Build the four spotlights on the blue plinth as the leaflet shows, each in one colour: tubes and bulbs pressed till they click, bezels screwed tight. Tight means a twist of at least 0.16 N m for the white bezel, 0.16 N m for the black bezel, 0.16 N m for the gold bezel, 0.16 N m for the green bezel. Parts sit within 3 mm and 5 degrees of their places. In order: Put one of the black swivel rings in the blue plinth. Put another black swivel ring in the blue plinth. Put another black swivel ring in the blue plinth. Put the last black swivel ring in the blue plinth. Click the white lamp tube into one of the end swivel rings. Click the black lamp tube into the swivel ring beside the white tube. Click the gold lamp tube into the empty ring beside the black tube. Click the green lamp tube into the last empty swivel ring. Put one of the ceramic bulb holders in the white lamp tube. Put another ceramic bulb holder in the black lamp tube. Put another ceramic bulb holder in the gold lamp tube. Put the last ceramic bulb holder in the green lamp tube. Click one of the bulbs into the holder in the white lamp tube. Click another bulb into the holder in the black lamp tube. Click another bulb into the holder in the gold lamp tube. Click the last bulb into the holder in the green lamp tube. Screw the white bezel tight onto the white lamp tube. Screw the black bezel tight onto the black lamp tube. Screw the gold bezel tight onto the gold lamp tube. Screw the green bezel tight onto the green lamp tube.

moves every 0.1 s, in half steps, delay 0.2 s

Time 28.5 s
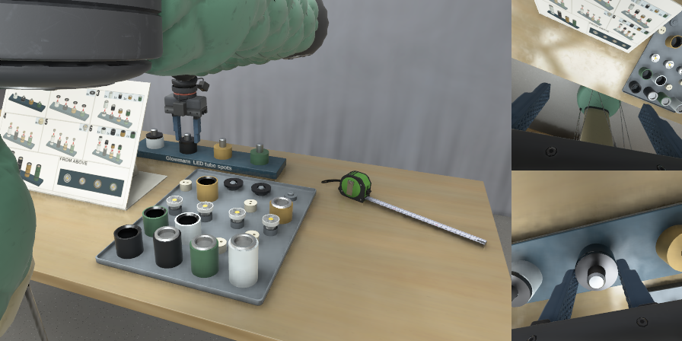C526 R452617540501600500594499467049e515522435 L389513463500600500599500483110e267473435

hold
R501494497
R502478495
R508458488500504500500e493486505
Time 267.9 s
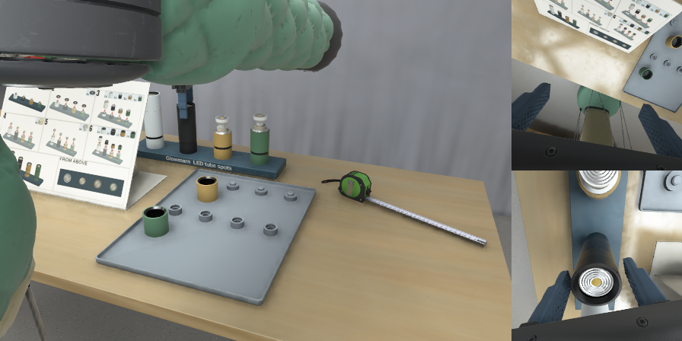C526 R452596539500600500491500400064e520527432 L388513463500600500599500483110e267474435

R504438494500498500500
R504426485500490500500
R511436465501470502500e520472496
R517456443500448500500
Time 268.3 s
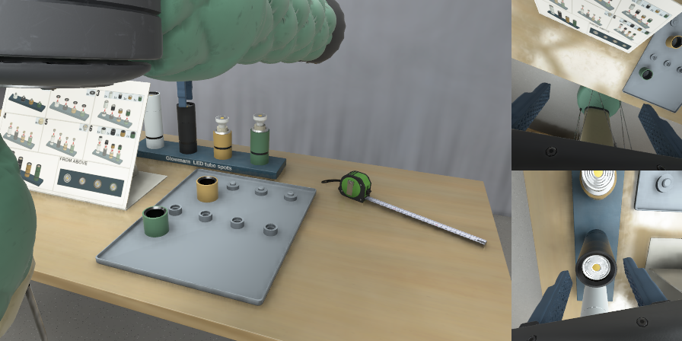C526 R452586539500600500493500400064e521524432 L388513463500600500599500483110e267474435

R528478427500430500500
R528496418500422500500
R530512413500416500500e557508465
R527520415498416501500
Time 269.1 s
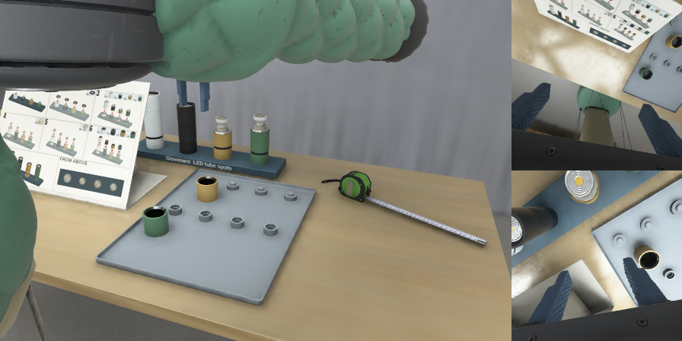C526 R462585505499600501587501452064e552521414 L388513463500600500599500483110e266474435

R529554414499418498500e538518462
R527564415498420501500e538526458
R524572424498430501500e528530464
R519572442500444500500e516530476
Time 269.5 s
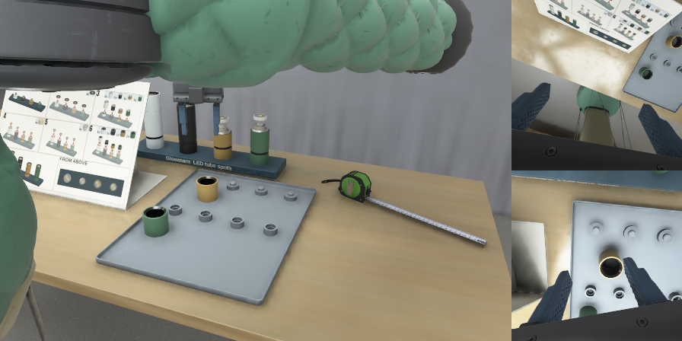C526 R468595489500600501600500506064e560522406 L388513463500600500599500483110e266474435

R511558465500466500500
R506540482498486501500
R500516496500496500500
hold
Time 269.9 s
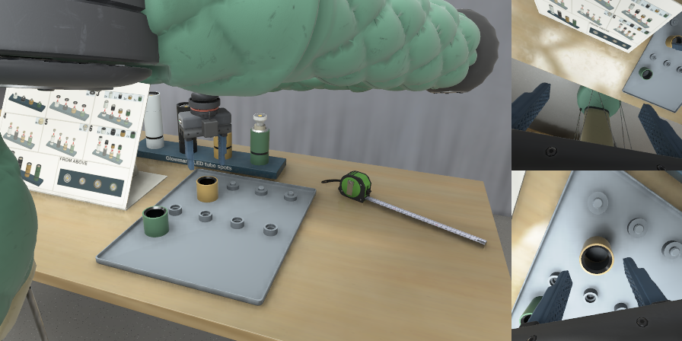C526 R471610478499600500592500540064e566527399 L389513463500600500599500483110e266474435

R498496496
hold
hold
hold
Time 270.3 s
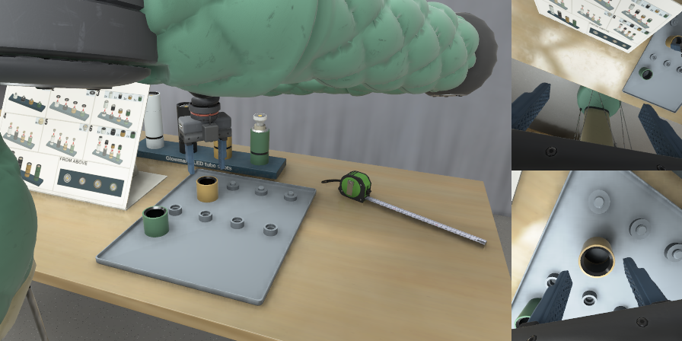C526 R471611478500600500591500541064e566529398 L388513463500600500599500483110e266474435

hold
R500500500
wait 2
R500500496
R500512496
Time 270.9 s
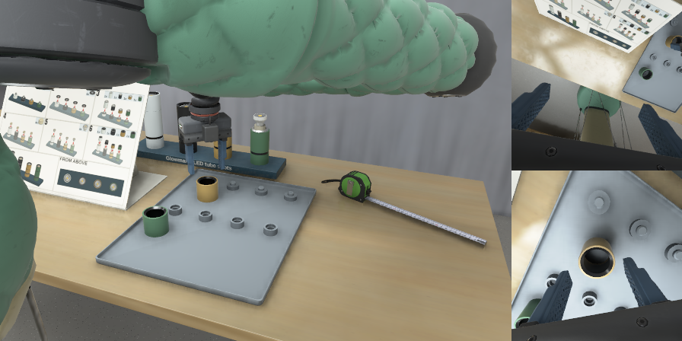C526 R471612478500600500591500541064e566529398 L389513463500600500599500483110e266474435

R501530497
R501544497
R502548499
R502540499
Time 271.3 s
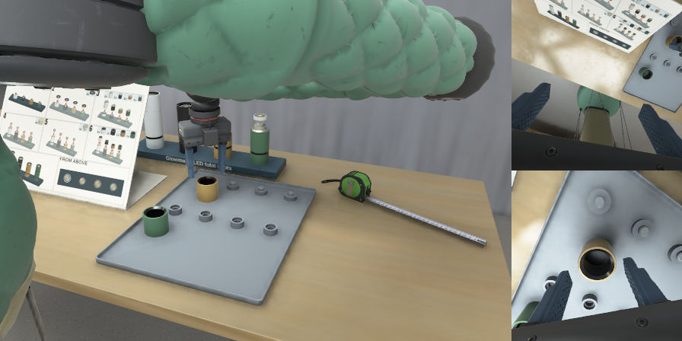C526 R471615478500600500591500541064e566531398 L388513463500600500599500483110e266474435

R500524496500500500476e487512510
R501508497
hold
hold
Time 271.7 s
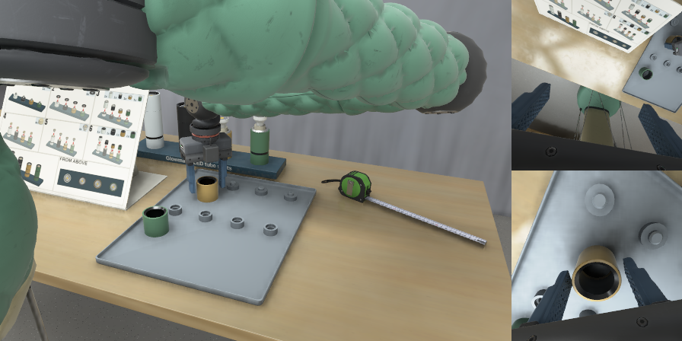C526 R471624478500600500591500541061e564535399 L389513463500600500599500483110e266474435

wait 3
R499496498
R499492498
R500488500500498500500
R501482502500494500500
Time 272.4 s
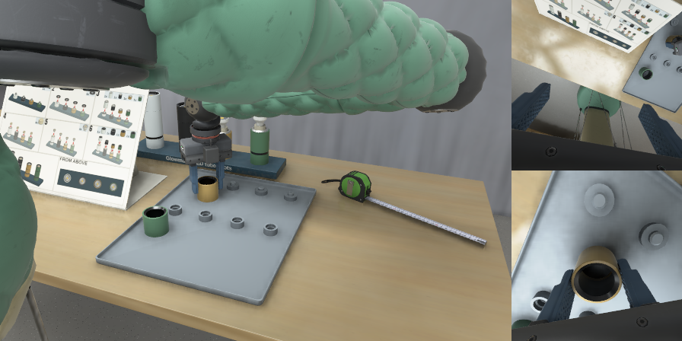C526 R471625478500600500591500541051e564534399 L388513463500600500599500483110e266474435

R502474504500488500500
R502468506500484500500
R503462512500476500500
R503460518500468500500
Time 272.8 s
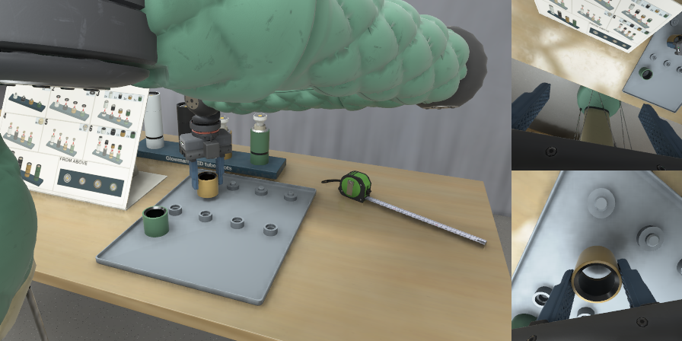C526 R471621479500600500589500545051e565533399 L388513463500600500599500483110e266474435

R503458523500460500500
R502456525500454500500e484472524
R503452532502446499500
R505450537502438499500
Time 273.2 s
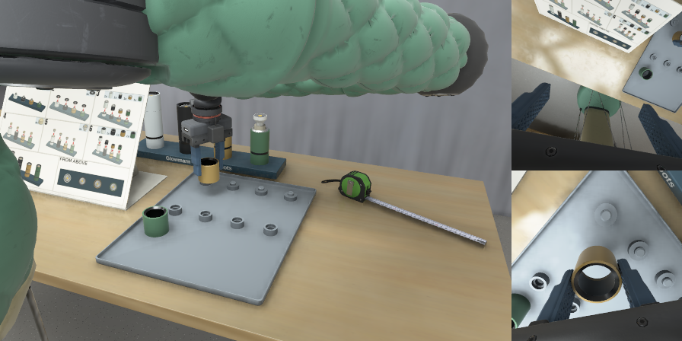C526 R472613483499600500576501565051e564528401 L388513463500600500599500483110e266474435

R505452543500428500500
R507452547500420500500
R508456549502418499500e472474531
R506458550502416499500
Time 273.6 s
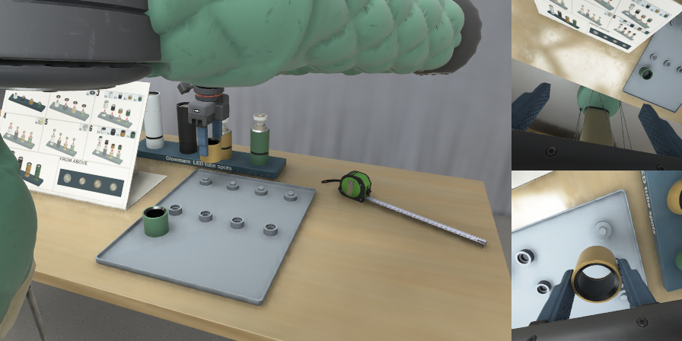C526 R473603492499600500537500593051e562521405 L388513463500600500599500483110e266474435

R506460550502414499500
R508464549500416500500
R508466549500416500500e464486533
R507466547502416499500e462486534
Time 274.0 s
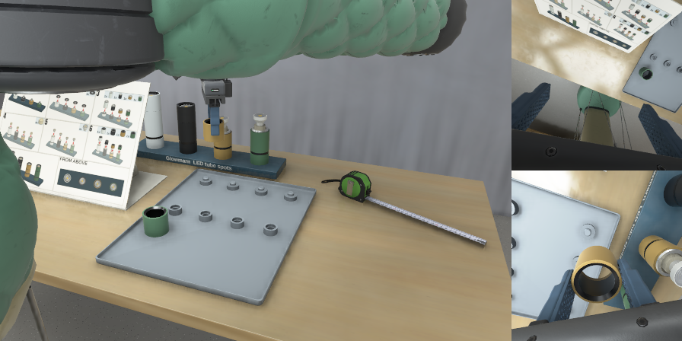C526 R474595503500600500474500597051e558516410 L388513463500600500599500483110e266474435

R508466549502416499500e461494532
R508468549502414499500e460496533
R508474549502414499500e458498533
R506480550502416499500e454500535
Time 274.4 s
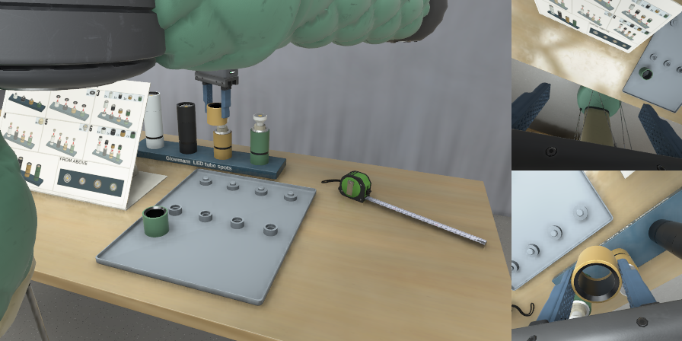C526 R476588515500600500422500562051e552512415 L388513463500600500599500483110e266473435

R508492544500424500500e455504532
R506502539500432500500
R505514526502450499500
R503518512503472501500
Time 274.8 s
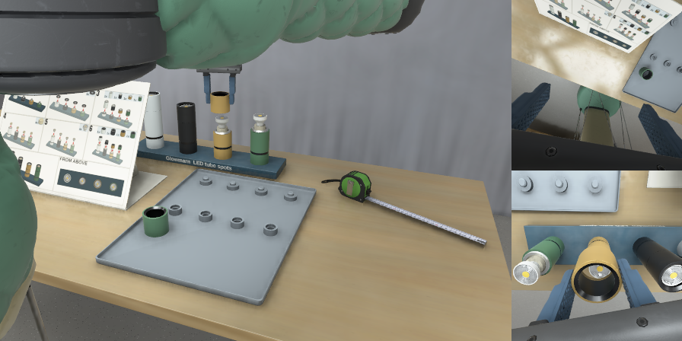C526 R477584526500600500400500503051e546510420 L388513463500600500599500483110e266474435

R503514503501488502500
R504502498500496500500
hold
R501496497
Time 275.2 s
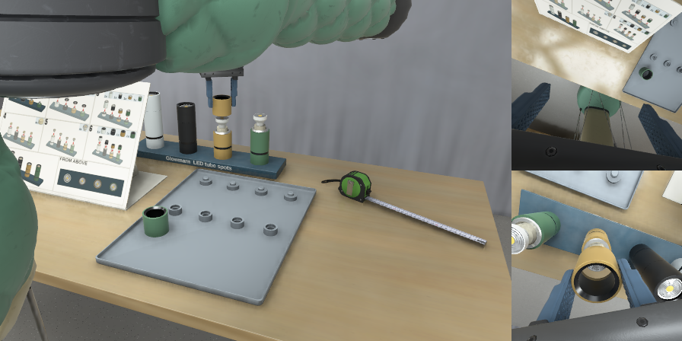C526 R477588530500600500402500478051e543512422 L388513463500600500599500483110e266474435

hold
R501506497
R501518497
R501528497
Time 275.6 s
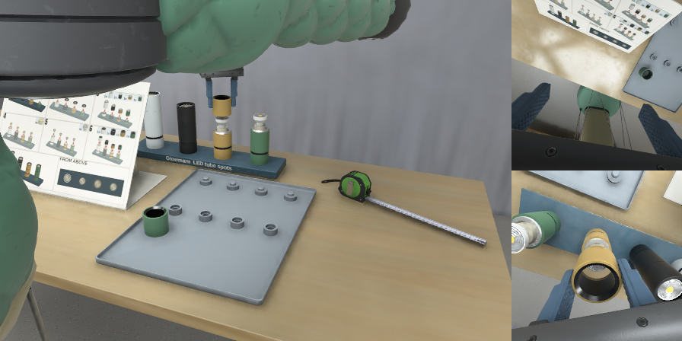C526 R477588530500600500403500477051e543512422 L388513463500600500599500483110e266474435

R501530497
R501532497e475522513
R501530497
R501518497
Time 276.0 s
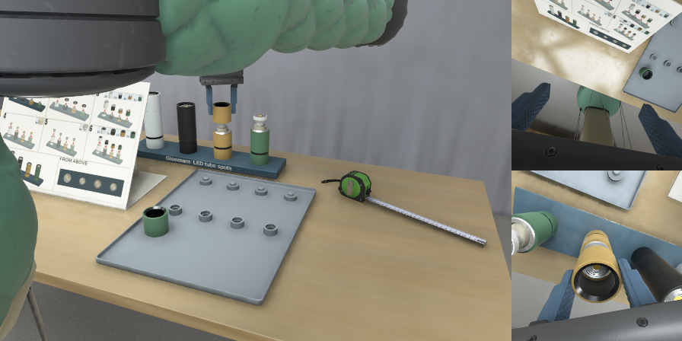C526 R477594531500600500403500477051e542516422 L388513463500600500599500483110e266474435

R501514497
R501508497
R500508496500506500500
R501504497501544502500
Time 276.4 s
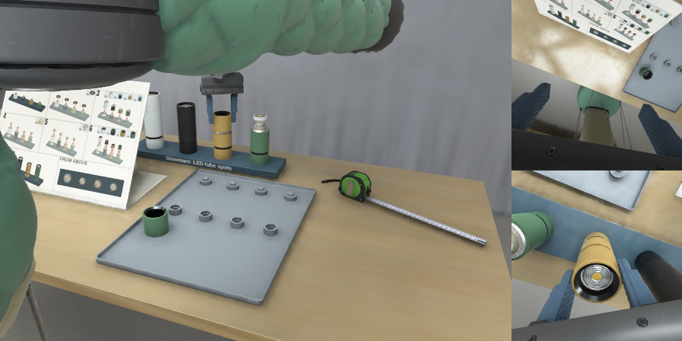C526 R477600531500600500403500477051e541518422 L388513463500600500599500483110e266474435

R501504497501584502500e482514510
R501504497499604503500
R499504498501604502500
R499504498501606502500e483516507
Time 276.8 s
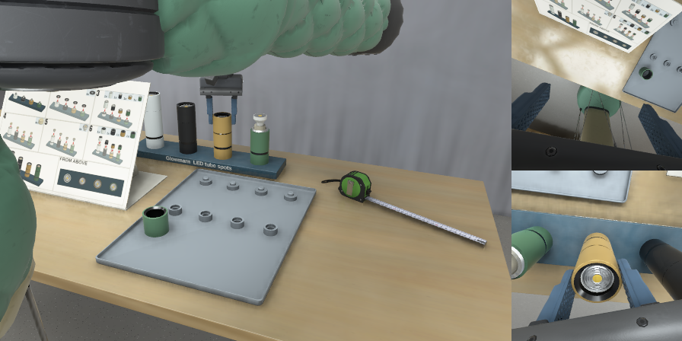C526 R478600530500600500401500510051e541518422 L388513463500600500599500483110e266474435

R499504498501606502500
R499504498501604502500e483516507
R501504497501608502500
R499504498501606502500e482514510
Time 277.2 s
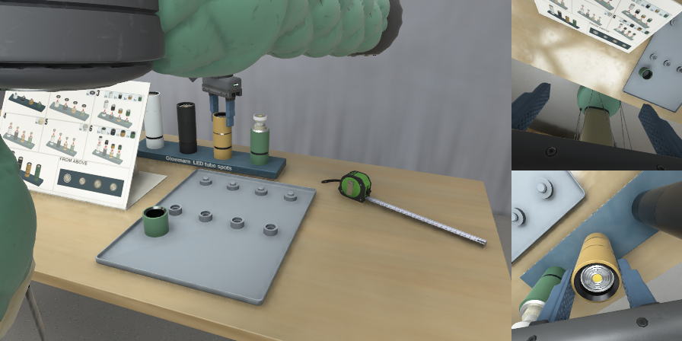C526 R478600530501600500437501578051e540519422 L388513463500600500599500483110e266474435

R499504498503606501500
R499504498503606501500
R499504498503604501500e485516506
R499504498503606501500
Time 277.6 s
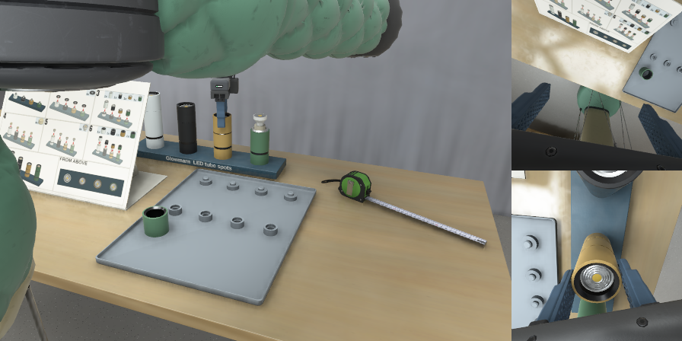C526 R478600530500600500514500599051e541520422 L388513463500600500599500483110e266474435

R499504498503608501500e485518506
R499504498502606499500
R499504498500604500500e481512510
R499504498502606499500
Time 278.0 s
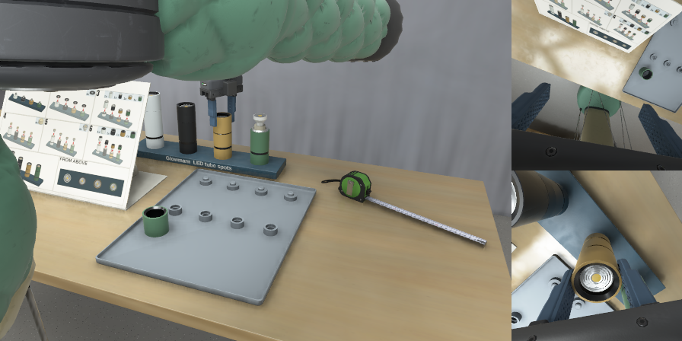C526 R478600530500600500581500559051e541521422 L388513463500600500599500483110e266474435

R499504498502608499500
R499504498500606500500e482516508
R501504497500606500500
R499504498500606500500e482516508
